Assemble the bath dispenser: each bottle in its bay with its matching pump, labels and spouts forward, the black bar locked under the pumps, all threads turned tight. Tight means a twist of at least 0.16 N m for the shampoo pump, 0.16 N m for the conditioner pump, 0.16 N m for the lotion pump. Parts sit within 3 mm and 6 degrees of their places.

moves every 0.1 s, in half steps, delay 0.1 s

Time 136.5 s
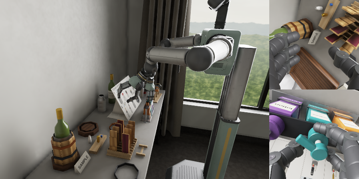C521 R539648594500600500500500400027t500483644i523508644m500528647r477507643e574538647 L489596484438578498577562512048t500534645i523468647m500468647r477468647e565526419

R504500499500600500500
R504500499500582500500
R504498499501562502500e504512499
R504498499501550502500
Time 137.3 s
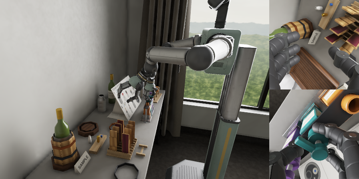C521 R539648594500600500414500449027t500483644i523507644m500528647r477507643e577546649 L489596484438578498577562512048t500534645i523468647m500468647r477468647e565526419

hold
R503500501500502500500t500515494i500499500m500482495
Rt500506498m500492499r500499500
Rt500499500i500501500m500500501r500501500
Rm500501500
Rt500499500i500502500r500502500
Rm500501499
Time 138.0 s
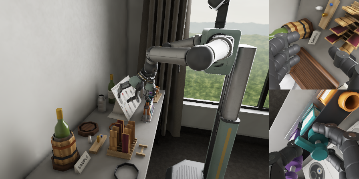C521 R539648594500600500411500454031t500481644i523507644m500530648r477508644e577546649 L489596484438578498577562512048t500534645i523468647m500468647r477468647e565526419

Rt500498499i500504500m500502499r500504500
Rt500493500i500512501m500506499r500512501
Rt500489500i500516501m500506499r500517502
R501498502t500492501i500520502m500504500r500521503
Ri500520502m500501500r500519502
Ri500508501m500498500r500507501
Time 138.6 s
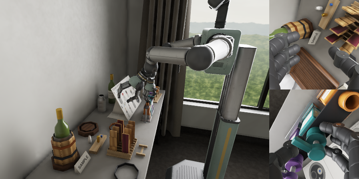C521 R539648594500600500411500454044t500473644i523521645m500536647r477522645e577546649 L489596484438578498577562512048t500534645i523468647m500468647r477468647e565526419

Ri500501501m500497500r500499501
R503492501m500496500
R501482502t500496500i500500501m500499500r500499500
R499462506498502501500r500501500e496470508
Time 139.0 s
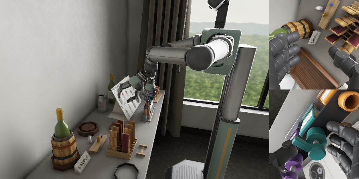C521 R539648594500600500411500454044t500472644i523528646m500533647r477529647e577546649 L489596484438578498577562512048t500534645i523468647m500468647r477468647e565526419

R501444512497504502500m500499500e499448520
R512438536495508503500t500496501i500503500m500501500r500503500e516444542
R524440561493510504500r500503500
R533456586497502502500m500499500
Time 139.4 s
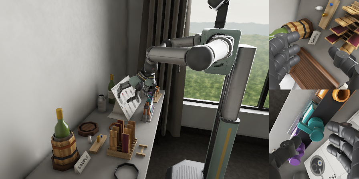C521 R539638597498600498410498457047t500469645i523530647m500533647r477529647e578537654 L489597484438578498577562512048t500534645i523468647m500468647r477468647e565526419

R537474600502488499500t500499500
R539490606506474494500
R536500605508464490500
R536506605509456492500e542480535
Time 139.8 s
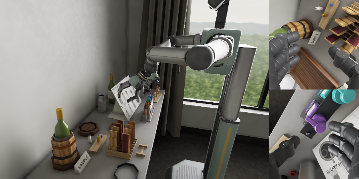C521 R547631617499600498413498450048t500467645i523532647m500532647r477532647e592532669 L489596484438578498577562512048t500534645i523468647m500468647r477468647e565526419

R537508607509452492500
R539514609507442496500
R539520609504434499500
R539522613502426499500
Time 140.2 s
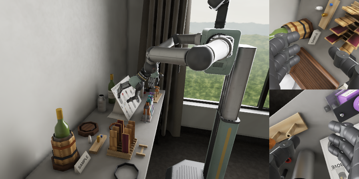C521 R554633640503600504437505422048t500467645i523532647m500532647r477532647e603528678 L489596484438578498577562512048t500534645i523468647m500468647r477468647e566526419

R535522611499422498500e562494528
R534522612497418499500e565490526
R534520609494418499500e559494521
R533518600494424499500e543498515
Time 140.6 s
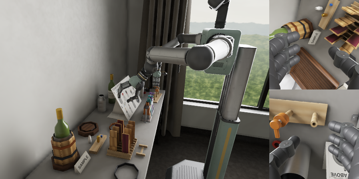C521 R562639664501600504489504401048t500467645i523532647m500532647r477532647e619527685 L489596484438578498577562512048t500534645i523468647m500468647r477468647e566526419

R528516589494434499500
R519510562497454499500
R513504534498472501500
R506500513500486500500
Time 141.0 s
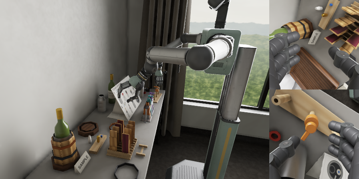C521 R567642683501600500535500406048t500467645i523532647m500532647r477532647e627527687 L489596484438578498577562512048t500534645i523468647m500468647r477468647e565526419

hold
hold
R502498499
hold
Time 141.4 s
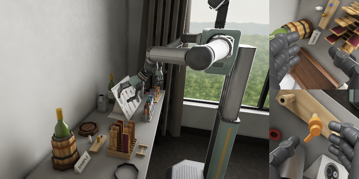C521 R568642685501600500541500409048t500467645i523532647m500532647r477532647e627527688 L489596484438578498577562512048t500534645i523468647m500468647r477468647e565526419

hold
hold
R501498497
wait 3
R502504499t500501500m500499500r500499500
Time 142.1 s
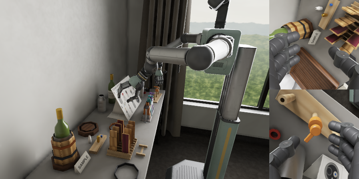C521 R568642684501600500540500409048t500467645i523532647m500532647r477532647e627527687 L489596484438578498577562512048t500534645i523468647m500468647r477468647e565526419

R502514499500498500500i500499500m500498500
R502530499
R499542498498498501500m500499500
R499548498
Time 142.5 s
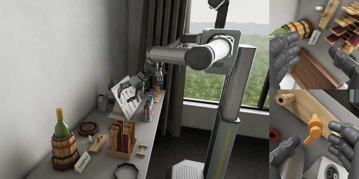C521 R567646684501600500541500409046t500467645i523531647m500531647r477531647e626528687 L489596484438578498577562512048t500534645i523468647m500468647r477468647e565526419

R502548499501498502500
R503540498
R502530499
R502520499
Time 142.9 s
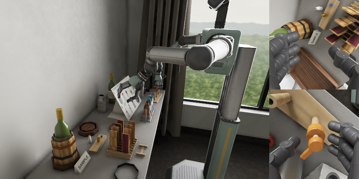C521 R567656684500600500542500409046t500467645i523531647m500531647r477531647e622533686 L489596484438578498577562512048t500534645i523468647m500468647r477468647e565526419

R502510499
hold
R502498499
hold
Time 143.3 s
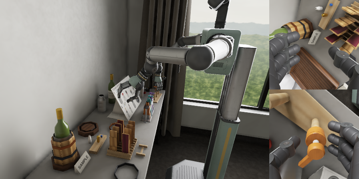C521 R567659684500600500542500409046t500467645i523531647m500531647r477531647e621535685 L489596484438578498577562512048t500534645i523468647m500468647r477468647e565526419

hold
Rt500504500i500496500m500496500r500496500
Rt500507500i500492500m500493500r500493500
Rt500511500i500489500m500490500r500490500
Rt500512500i500488500m500489500r500489500
Rt500503499i500498499m500498499r500499499
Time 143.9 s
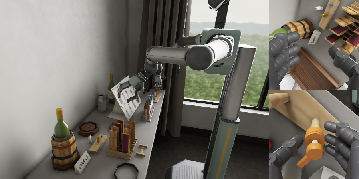C521 R567659684500600500542500409033t500474645i523523647m500524647r477524647e621535685 L489596484438578498577562512048t500534645i523468647m500468647r477468647e565526419

Rt500506498i500499499m500497499r500499499
Rt500512495i500497498m500493497r500497498
Rt500515494i500495498m500491497r500494498
R502494499t500513495m500490497
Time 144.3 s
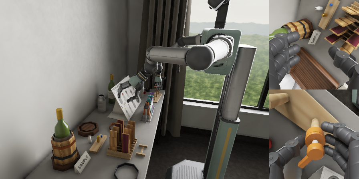C521 R567659684500600500542500409029t500479644i523519646m500525647r477520645e621535685 L489596484438578498577562512048t500534645i523468647m500468647r477468647e565526419

R502488499t500513496i500494499m500485496r500494499
R502470499t500511496m500483495
R502448499m500483496e512472507
R503430501t500512496i500498499m500482495r500498500e516466509
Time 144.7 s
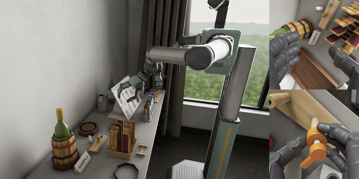C521 R567655684500600500542500409028t500481643i523513644m500526647r477514644e622533686 L489596484438578498577562512048t500534645i523468647m500468647r477468647e565526419

R503418501i500498499e525464509
R496416493500494500500i500497499m500481495
R486424483499484498500
R470434465499464498500
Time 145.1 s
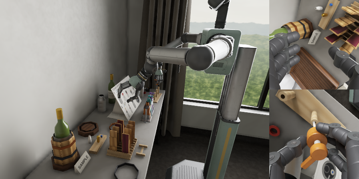C521 R566638684500600500545500411027t500481644i523512644m500526647r477513644e628526688 L489596484438578498577562512048t500534645i523468647m500468647r477468647e565526419

R450450447500444500500
R436464432500430500500
R428470420502420499500t500513496m500480494r500499500e412476469
R428474416500416500500e411474463
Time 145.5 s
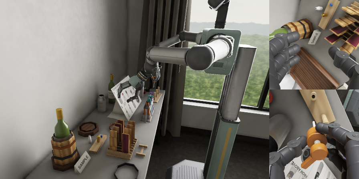C521 R555629672500600499579499438027t500481644i523511644m500526647r477513644e620521686 L489596484438578498577562512048t500534645i523468647m500468647r477468647e565526419

R431476414500414500500
R443480413500416500500
R450484403498416501500
R459492398498416501500t500511496i500499500
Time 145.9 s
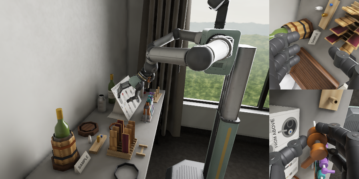C521 R540624653501600499600499499027t500481644i523511644m500526647r477512644e603516677 L489596484438578498577562512048t500534645i523468647m500468647r477468647e565526419

R466494395501416502500
R469496391501414502500e431482440
R471498392498416501500t500510497
R475498390498414501500m500481495
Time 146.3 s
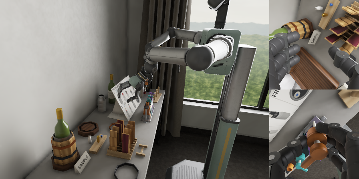C521 R533623630500600499581500559027t500481644i523511644m500526647r477512644e588513666 L489596484438578498577562512048t500534645i523468647m500468647r477468647e565526419

R482498390500416500500
R492498390501414502500i500501500m500482495r500501500
R505498391499416503500t500510496m500483495
R514496387498414501500t500509496m500484495
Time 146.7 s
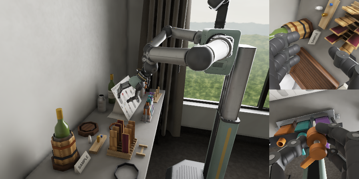C521 R529624606500600499530501596028t500481645i523512644m500526648r477512644e576511651 L489597484438578498577562512048t500534645i523468647m500468647r477468647e565526419

R521496390500416500500t500509497m500483495e461482420
R522498396500420500500m500482495
R520498407498428501500t500510497i500499500r500499500
R516498430498444501500
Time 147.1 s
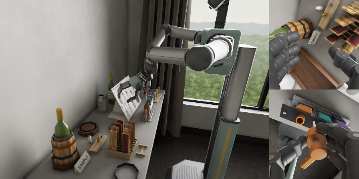C521 R533623582501600499469501595028t500480644i523512644m500525648r477513644e568507635 L489596484438578498577562512048t500534645i523468647m500468647r477468647e566526419

R511498459498466501500
R507498481498484501500t500512496i500498500m500481495
hold
R503498501500500500500
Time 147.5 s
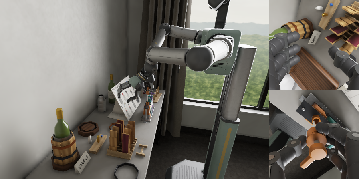C521 R534623574500600499448501585027t500480645i523511645m500525648r477512644e565506627 L489596484438578498577562512048t500534645i523468647m500468647r477468647e565526419

Rt500510497i500499500m500483495
Rt500509497i500500499m500485495
R504504502503500501500i500501500r500501501
R504512502509498503500t500508497m500484495
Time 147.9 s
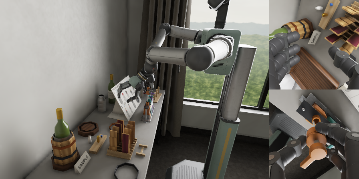C521 R534623574500600499448501586028t500480645i523511644m500525648r477512644e565506626 L489596484438578498577562512048t500534645i523468647m500468647r477468647e565526419

R504520502512498504500m500483494r500501500
R504526502m500483495
R506536501504500502500
R504548499505500504500t500510497r500499500
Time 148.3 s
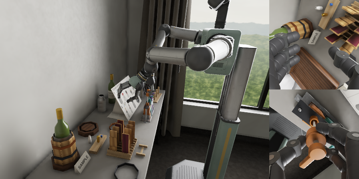C521 R535628574499600505447495585028t500479645i523512645m500525647r477513645e563508622 L489596484438578498577562512048t500534645i523468647m500468647r477468647e565526419

R505554497509500506500
R507556496512500507500t500511497i500499500m500483495
R507546496509500506500e492548474
R504530499e497542499
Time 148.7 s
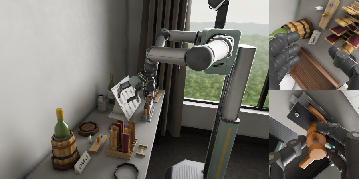C521 R535640573495599512448487584028t500480645i523512645m500525647r477512645e561516615 L489596484438578498577562512048t500534645i523468647m500468647r477468647e565526419

R503518505t500510497e498530508
R499506510t500509497m500485496e499522510
R498502508497500499500i500501500m500486496r500501500e503516515
R500504507492500496500t500508498e503520522
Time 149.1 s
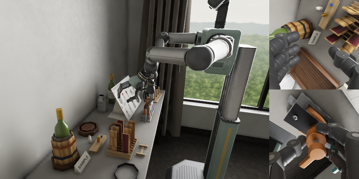C521 R535644574494599512448487584028t500480645i523511645m500525648r477512645e561523616 L489596484438578498577562512048t500534645i523468647m500468647r477468647e565526419

R502508503489500495500m500484495
R504512502489500495500
R503510501492500496500
hold
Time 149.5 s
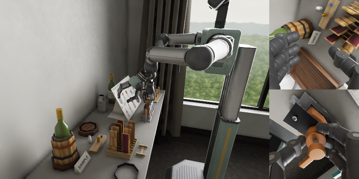C521 R535646574498600506447494585028t500479645i523512645m500525647r477513645e562526621 L489596484438578498577562512048t500534645i523468647m500468647r477468647e565526419

hold
R503502501500546500500
R501502502500594500500
R499502503498614501500t500507498m500485496
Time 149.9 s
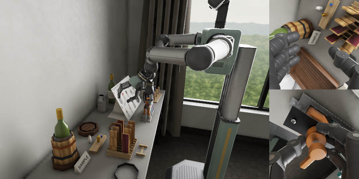C521 R535646574500600505468495595028t500480645i523512645m500525647r477513645e562528622 L489596484438578498577562512048t500534645i523468647m500468647r477468647e565526419

R499502503498616501500
R501502504500618500500
R499502503500616500500
R501502504500614500500
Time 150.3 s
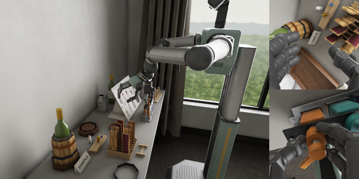C521 R534646574504600503550495586028t500479645i523512645m500525647r477513645e564536626 L489596484438578498577562512048t500534645i523468647m500468647r477468647e565526419

R503502505500616500500
R503502505500616500500
R503502505500616500500
R504502507500616500500e512524514
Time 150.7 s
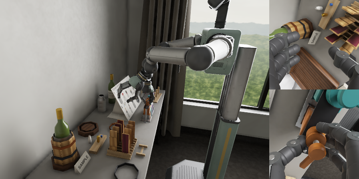C521 R533646575505600500598495519028t500479645i523512645m500525647r477513645e567543630 L489596484438578498577562512048t500534645i523468647m500468647r477468647e565526419

R506502506500614500500e507508514
R508502504500616500500e510514515
R508502504500616500500e509510513
R508504504500616500500e509510513
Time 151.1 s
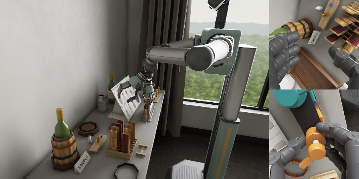C521 R534646575503600496579495438028t500479645i523512645m500524647r477513645e569547634 L489596484438578498577562512048t500534645i523468647m500468647r477468647e565526419

R508504504500616500500t500509497
R509502503498614501500
R509502503498616501500e507510507
R510504501500614500500e504508499
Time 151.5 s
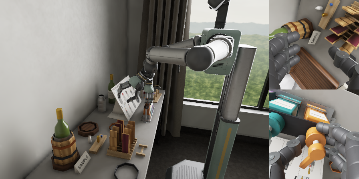C521 R534646576499600495506495400028t500479645i523512645m500524647r477513645e572551637 L489596484438578498577562512048t500534645i523468647m500468647r477468647e565526419

R507502500500612500500m500484495e501510494
R509502499500612500500e500510493
R507502500498610501500e494498492
R506502498498612501500e492494488
